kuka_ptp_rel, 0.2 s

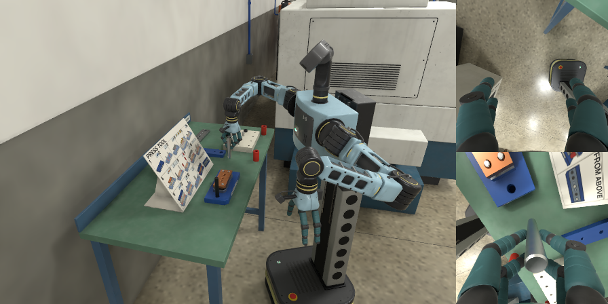R joints 98 73 -99 128 -91 88 -77, 382 -264 998, 2 -3 -100, 67 -74 3, 14, tips 19 -13 131, 19 17 132, -19 6 128, -19 -6 128. L joints 121 109 -99 119 -89 113 -79, 299 481 1081, 0 0 -100, 0 -100 0, 112, tips 19 66 131, 19 -66 131, -19 -66 131, -19 66 131. Torso joints 733. Base. Camera 635 1180 1738, -14 -87 -47, -98 17 -3

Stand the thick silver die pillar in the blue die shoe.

R: PTP_REL {A1 0.52, A2 -9.63, A3 -2.15, A4 -3.30, A5 0.13, A6 -2.43, A7 1.94}
R: GRIP(0.2)
L: PTP_REL {A1 0.06, A2 -0.03, A3 0.11, A4 0.00, A5 0.07, A6 0.14, A7 0.03}
